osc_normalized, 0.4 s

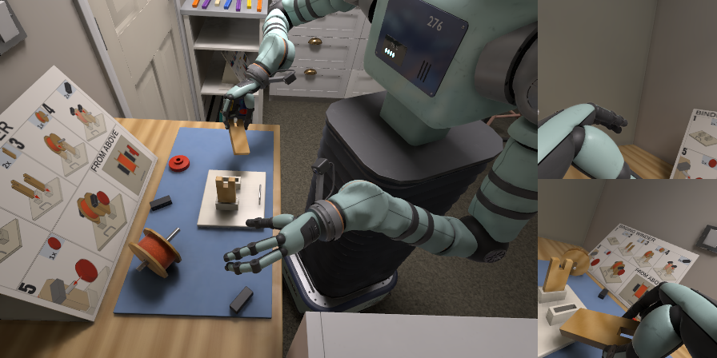R 398 -138 110, 25 41 -88, 96 4 29, 21, tips 13 15 104, 12 61 105, 5 37 55. L 486 203 169, 85 -40 -34, -52 -74 -43, 81, tips 13 10 103, 18 -89 104, 3 -89 105. Base. Camera 540 411 548, -26 -61 -75, -93 36 4

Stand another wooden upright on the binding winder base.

[0.075, 0.181, 0.145, -0.178, -0.297, 0.663, 0.84, 0.000, 0.019, -0.006, 0.003, -0.016, -0.002, 0.000, 0.007, -0.019, -0.001, 0.000, 0.002, 0.000, 0.000, 0.000, -1.00, 0.000, 0.000, 0.000, 0.000, 0.000, 0.000, 0.000, 0.000, 0.000, 0.000, 0.000, 0.000]
